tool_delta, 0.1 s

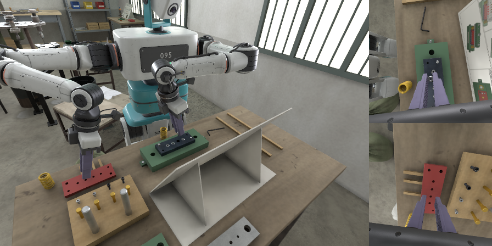R -299 486 402, -22 97 -15, 56 0 -83, 23. L -2 448 584, 21 96 16, 60 1 -80, 13. Base. Camera 539, 2 58 82, 100 -4 0

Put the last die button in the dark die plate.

R500500500 L487507511499499500487 B500500500
